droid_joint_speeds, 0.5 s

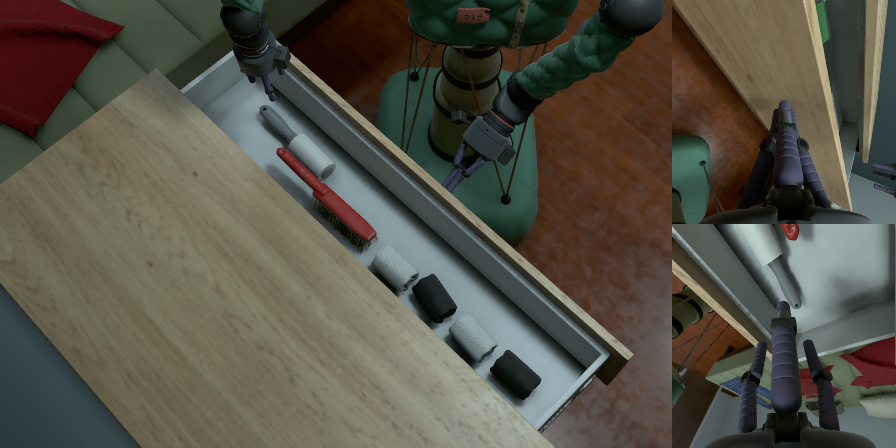R joints 49 18 33 100 -34 25 -63, 289 -456 196, -9 10 -99, 70 -70 -13, 57. L joints -1 67 36 91 -24 -56 65, 467 -85 96, 58 -58 -57, 46 -34 82, 2. Torso joints 354. Camera 1387 -251 1833, -43 -3 -90, -3 100 -2

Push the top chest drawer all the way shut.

[0.00, -0.01, -0.01, 0.00, 0.01, 0.01, -0.01, 0.44, 0.00, 0.00, 0.00, 0.00, 0.00, 0.00, 0.00, 1.00, 0.000]
